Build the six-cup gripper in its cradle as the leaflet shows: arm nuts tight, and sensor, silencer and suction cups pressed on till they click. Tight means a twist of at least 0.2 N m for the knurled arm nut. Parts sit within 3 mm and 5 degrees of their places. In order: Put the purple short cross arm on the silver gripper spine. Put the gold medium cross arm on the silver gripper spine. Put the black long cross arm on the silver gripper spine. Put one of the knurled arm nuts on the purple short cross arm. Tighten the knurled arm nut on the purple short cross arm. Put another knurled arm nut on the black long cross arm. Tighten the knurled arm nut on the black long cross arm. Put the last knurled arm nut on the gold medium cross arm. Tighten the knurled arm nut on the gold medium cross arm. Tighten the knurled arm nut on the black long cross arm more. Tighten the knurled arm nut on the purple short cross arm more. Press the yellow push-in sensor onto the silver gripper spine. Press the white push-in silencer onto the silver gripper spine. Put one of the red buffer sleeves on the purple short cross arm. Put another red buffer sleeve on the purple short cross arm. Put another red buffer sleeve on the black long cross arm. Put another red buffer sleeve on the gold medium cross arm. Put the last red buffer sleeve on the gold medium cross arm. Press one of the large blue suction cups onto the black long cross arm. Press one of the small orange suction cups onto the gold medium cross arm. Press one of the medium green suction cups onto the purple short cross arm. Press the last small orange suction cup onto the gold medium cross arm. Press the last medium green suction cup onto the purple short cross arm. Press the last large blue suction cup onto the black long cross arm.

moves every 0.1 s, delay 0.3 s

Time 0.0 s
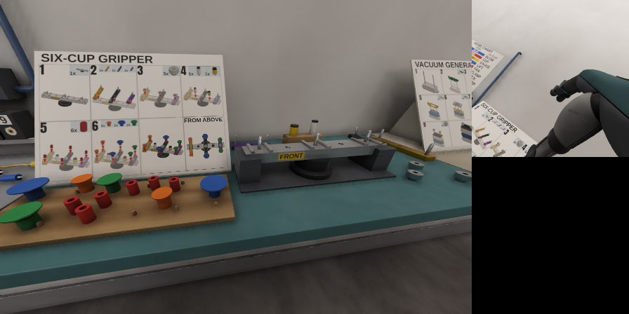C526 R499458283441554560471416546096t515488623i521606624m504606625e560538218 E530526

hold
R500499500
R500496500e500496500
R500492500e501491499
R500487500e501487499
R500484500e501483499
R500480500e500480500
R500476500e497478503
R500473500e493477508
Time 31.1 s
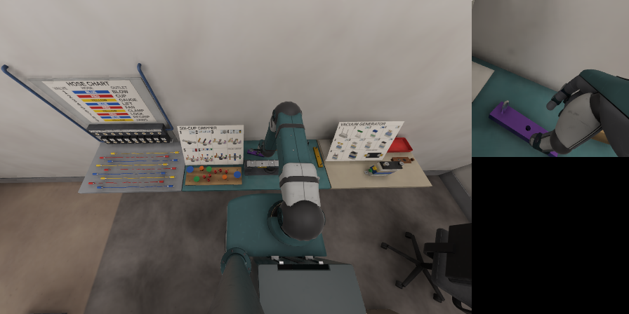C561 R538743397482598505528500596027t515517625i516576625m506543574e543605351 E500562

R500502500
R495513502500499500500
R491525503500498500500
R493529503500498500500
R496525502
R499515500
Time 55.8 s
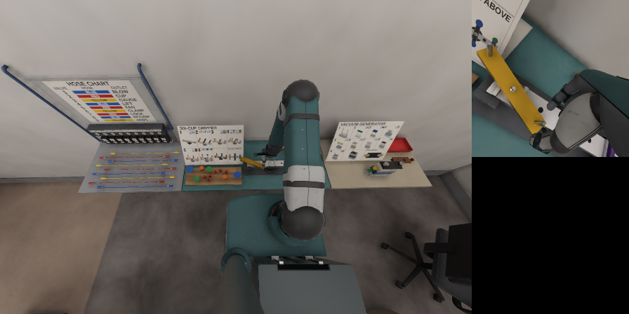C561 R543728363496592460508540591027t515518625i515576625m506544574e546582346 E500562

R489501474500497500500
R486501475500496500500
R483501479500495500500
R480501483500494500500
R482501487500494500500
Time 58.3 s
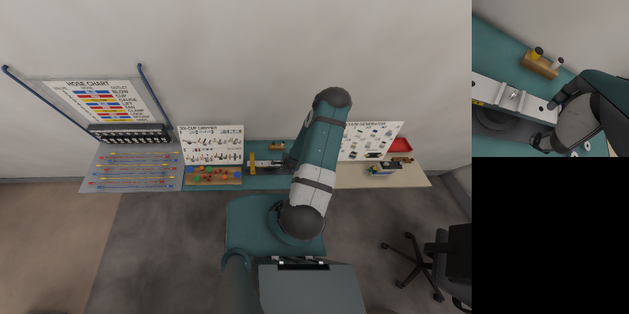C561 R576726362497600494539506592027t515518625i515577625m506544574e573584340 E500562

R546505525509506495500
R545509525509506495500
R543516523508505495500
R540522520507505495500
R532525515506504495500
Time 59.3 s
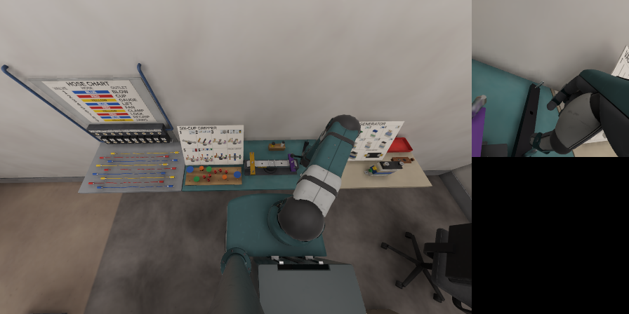C561 R618739385514597521555475579027t515518625i515577625m506544574e589609336 E500562

R500513500500500500500
R500525500
R500527500
R502522499
R510513496500502500500
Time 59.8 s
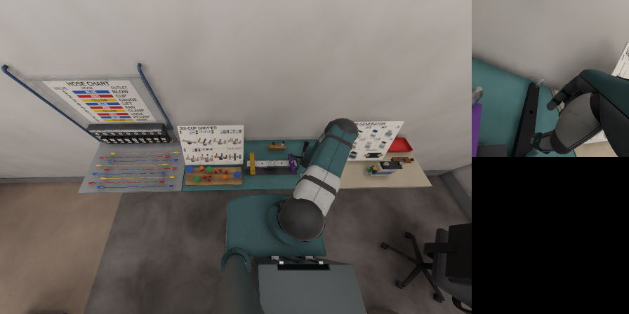C561 R619743385515597521556474579027t515518625i515577625m506544574e589614336 E500562

R518504492500504500500
R523501491500505500500t499499500
R525501492500505500500
R525501493500505499500
R525501494500504499500t498498500
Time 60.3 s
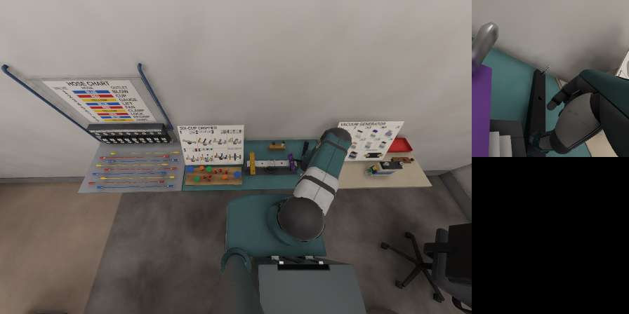C561 R624750383515597520559475577026t516519624i515577625m506544574e592621333 E500562

R526501495500504499500
R526501497500504500500
R526501499500504500500t498498500
R526501501500503500500
R526501502500503499500t498498500
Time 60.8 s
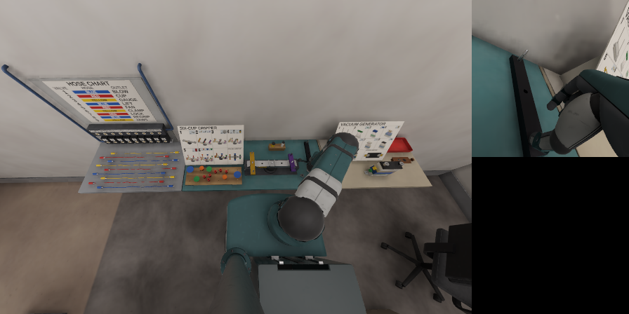C561 R638750380517597519565474572027t516518624i515577625m506544574e597622329 E500562

R524501502501503499500
R515501501
hold
hold
hold
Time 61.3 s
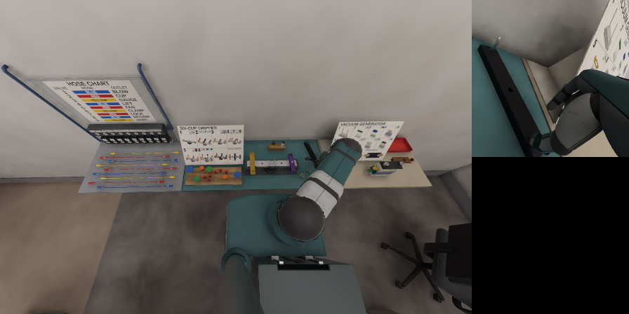C561 R650750381518597518569474568028t515517624i515577625m506544574e600626325 E500562

R498491502501501502500t498500500
R495483504503503505500
R494483510505507509500t500501500
R493490515506509513500t501501500
R493494518506510515500t502501500
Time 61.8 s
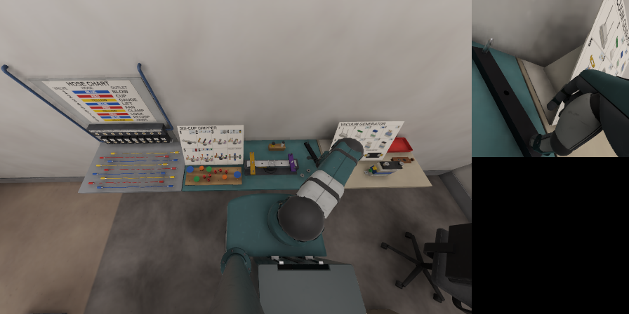C561 R649747381515597520571475566029t513516624i515577625m506544574e600621326 E500562

R492495519506511515500
R492496519506511515500
R492497518506511514500
R493500516505510512500
R495502512504508509500
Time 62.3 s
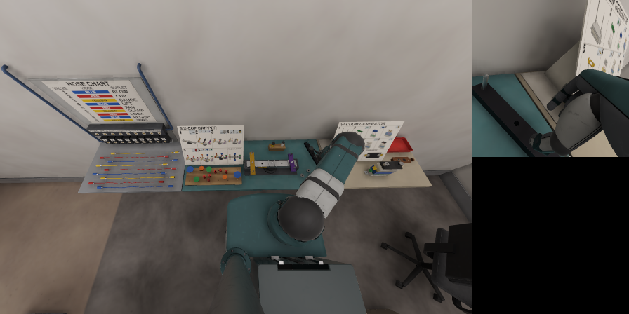C561 R645743391494595530587490548028t515517624i515577625m506544574e597618329 E500562

R497501507502504505500
R500500502
R501499499500500500500
R500500499
R500500499
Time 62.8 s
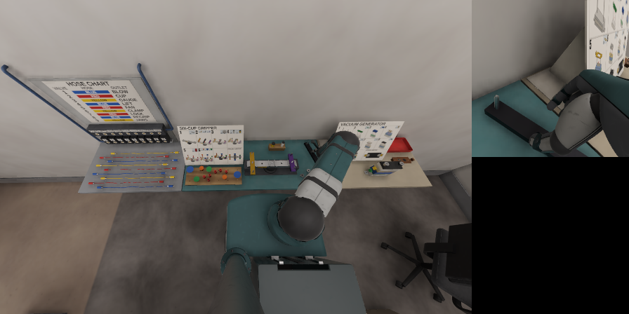C561 R642743397485592536593500537028t515517624i515577625m506544574e595620330 E500562

R500500497501502500500
R500499494503503501500
R500499495502503501500
hold
hold
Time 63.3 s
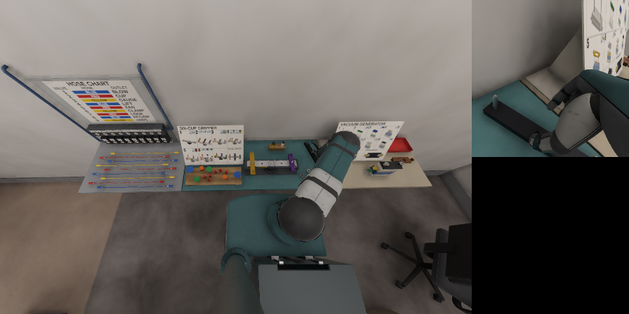C561 R642743395486591538594500535028t515517624i515577625m506544574e596619330 E500562

hold
R500514502
R499527503500499500500
R498530503
R499524503
R500514501
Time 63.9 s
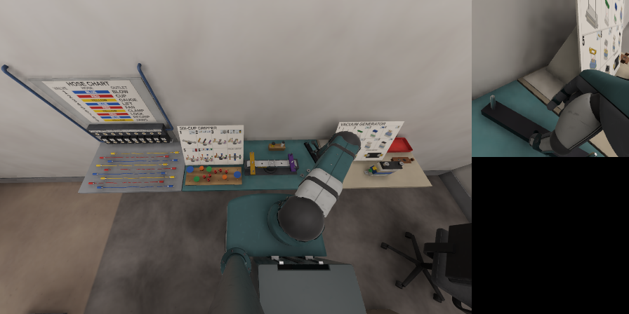C561 R642747395485591539594501534028t515517624i515577625m506544574e595626329 E500562

R500505499
hold
hold
Rt500506500i500494500
Rt500512500i500488500
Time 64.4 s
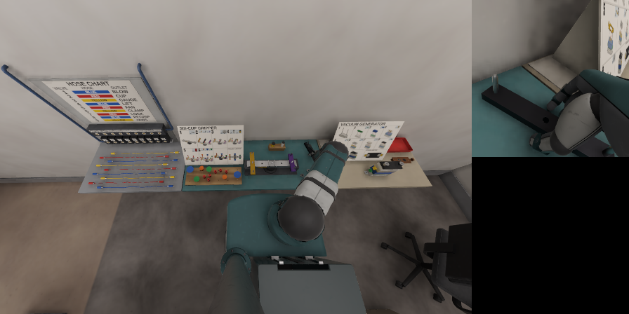C561 R642756396485591539594500535028t515517624i515577625m506544574e594634328 E500562

Ri500487500
Rt500510500i500494500
Rt500500499i501496499
Rt501507498i502490497m500500498
Rt501513496i502483495m500500497
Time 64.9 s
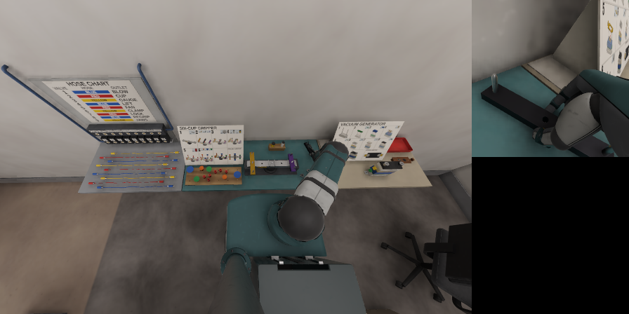C561 R642755396485591539594500535014t515526625i515568626m506544574e594634328 E500562

Rt501516496i502483495m500500497
Rt501517496i502483495m500500497
Ri503483495m500500497
Rm500500497
Rm500500497
hold
R500497500m500500497
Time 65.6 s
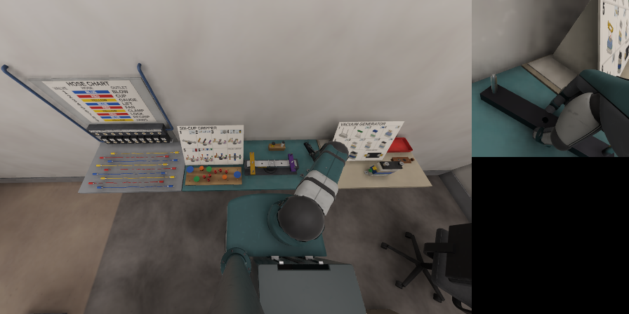C561 R642756396485591539594500535013t515526624i515566625m506544568e594634328 E500562

R498486500
R495472499t502517495m500500497
R488460497500499500500
R480454495500497500500
R468458494500496500500m500501499
R458467494500495500500
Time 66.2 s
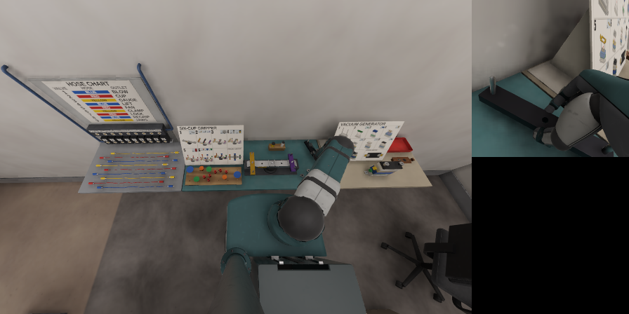C561 R639745395485591539594500535013t515526624i515566625m506544564e595621330 E500562

R452475494500494500500
R450479493499493500500
R449481491499493501500
R448483489500493501500
R448484486500493500500
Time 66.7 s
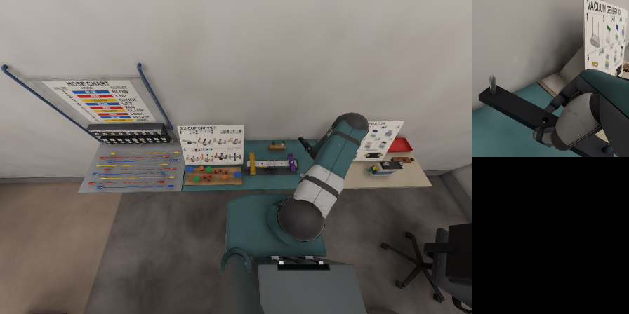C561 R619728391482591538590499544014t515527624i515566625m506545563e589598335 E500562

R448484484500492500500
R449485483500492500500
R450487481500492501500
R450490479499492501500
R450494479500491501500
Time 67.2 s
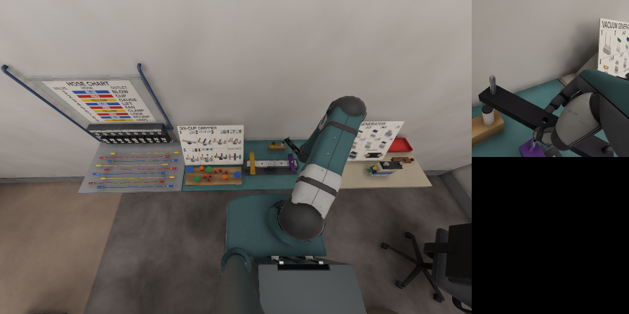C561 R592720383478591535583499556014t515527624i515566625m506545563e578586338 E500562

R450504481500491500500
R453514483500491501500
R462520487500492501500t503516496
R474522491500494500500
R486514496
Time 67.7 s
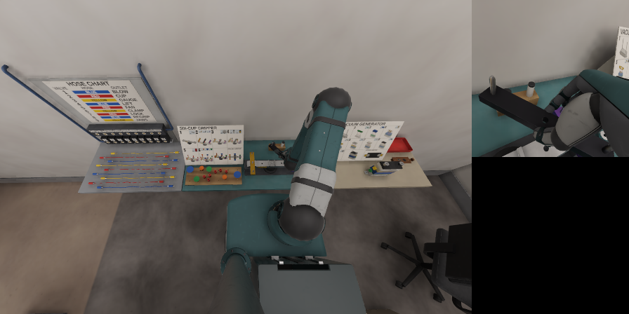C561 R567720371472591531573500568014t515527624i515566625m506545563e566586344 E500562

hold
hold
R499499500500500500500
hold
hold
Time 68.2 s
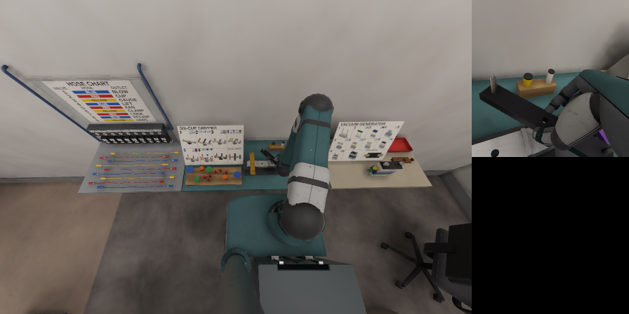C561 R560726369470591529569500572014t515526624i515566625m506545563e562593347 E500562

R500505500
R500511500
R499513500
R499513500
R500514499
R500517499
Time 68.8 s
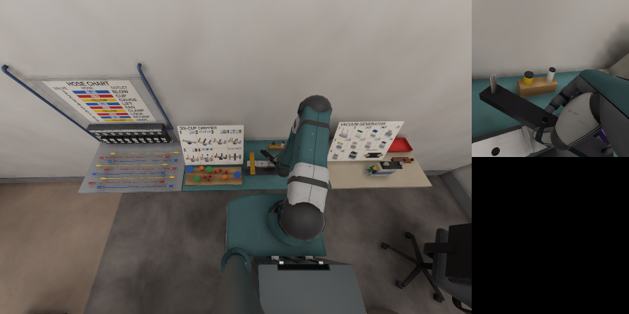C561 R559730369470591529569500572014t515526624i515566625m506545563e562597347 E500562

R500512500
hold
hold
hold
R500500500t502509498i501492498
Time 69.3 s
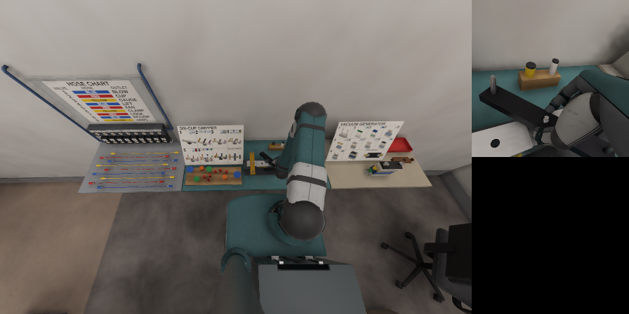C561 R559736369470591529569500572014t516526624i515565625m506545563e562603348 E500562

Rt501500500i500499500
Rt500498500i500502500
Rt500496500i500504500
Rt500491500i500509500m500499503
Ri500509500m500499507
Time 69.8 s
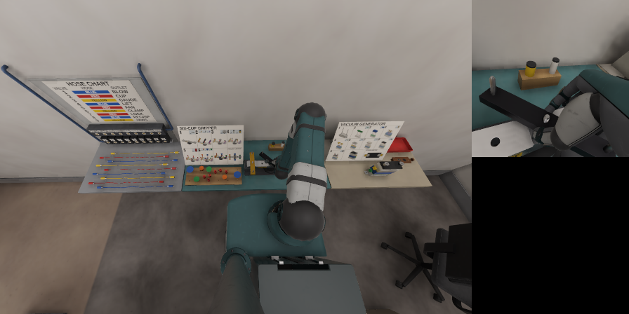C561 R559736369470591529569500572016t516525624i515567626m506545563e562604348 E500562

Rt500496500i500505500m500498507
Rm500500506
Rm500500505
hold
R501493500499499499500
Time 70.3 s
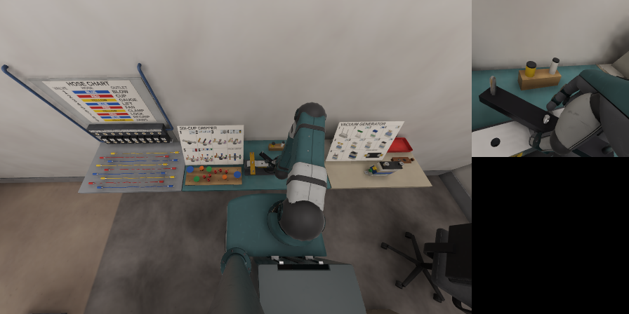C561 R559736369470591529569500572027t515517624i515576626m506543570e562603348 E500562

R502482499497498499500m500500501
R505479496493496497500
R510484492488494495500
R514490490484492495500
R516493488483491495500
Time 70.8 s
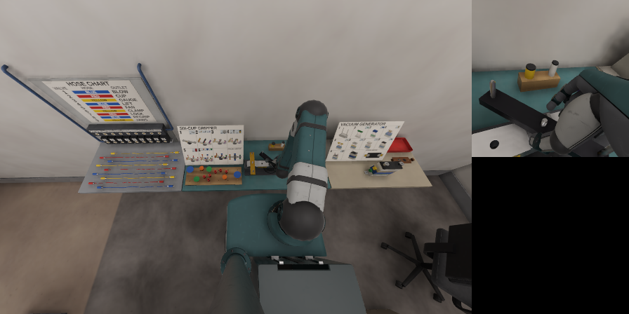C561 R560732369471592525568501573027t515517624i515576626m506543574e563595347 E500562

R517495488483490496500
R518496488483490497500
R518496488483489498500
R518497487484489499500
R517503487485490500500
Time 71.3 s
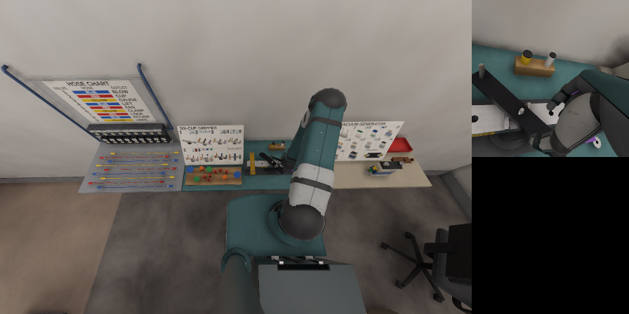C561 R568727362478597494556518581027t515517624i515576626m506543574e568582342 E500562

R515511489487490501500
R509516489490492501500
R499518488
R489514485499498500500
R482507481500497500500
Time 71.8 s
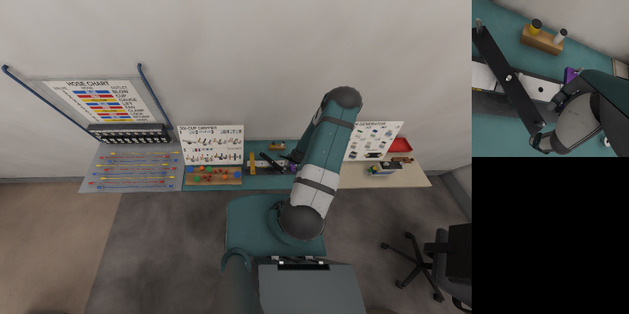C561 R576729354482592464540540582027t515517624i515576626m506543574e574583339 E500562

R479503481500496500500
R478502483500496500500
R480501488500496500500
R483501492500496500500
R488501495500497500500
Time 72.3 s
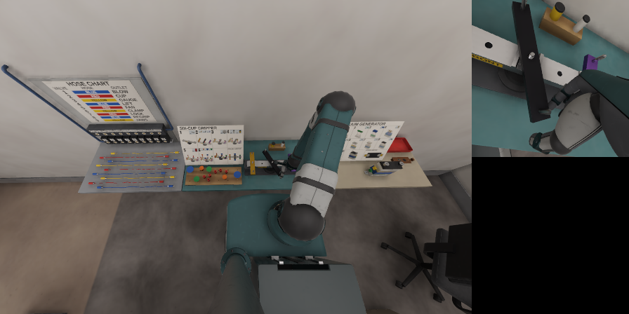C561 R569734345484591461534542584027t515517624i515576626m506543574e571587342 E500562

hold
hold
hold
R509487501502503499500t500503500i500496500
R519476501505507498500t500509499i501491499m500500498
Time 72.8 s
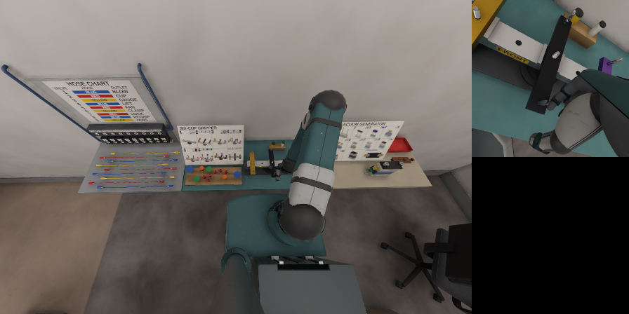C561 R563735342486591460530542586027t515517624i515576626m506543574e567587343 E500562

R531480498508510497500t500504499i500495499m500501500
R540491496511512495500t500499500i500501500m500500501
R546499499512513494500
R550502503511513493500t500498501
R552503510510512493500
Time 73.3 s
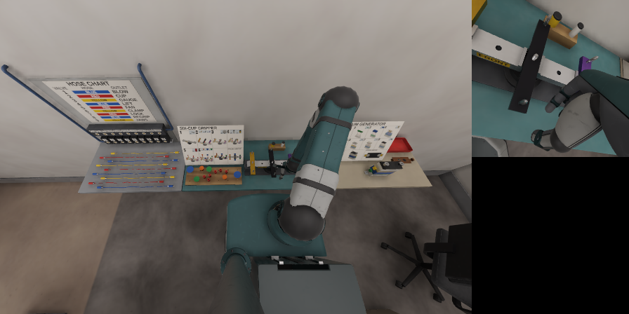C561 R573728342485594470541533585019t515523624i516570625m506544573e577581337 E500562

R553505515510510493500
R551514517509508493500
R545524516508506493500
R534530511506504494500
R522530505504503496500
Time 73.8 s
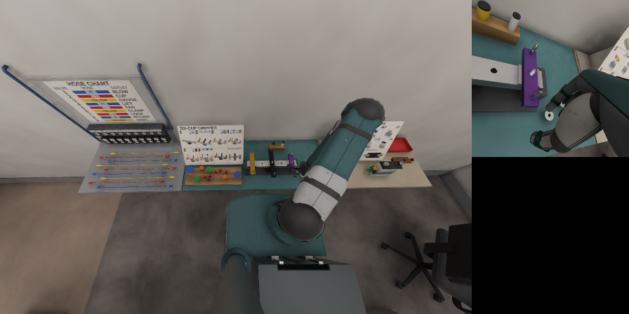C561 R599730348493599492562511578023t515520625i515573626m506543574e592588330 E500562

R511519501
hold
hold
R500500500
R500503500
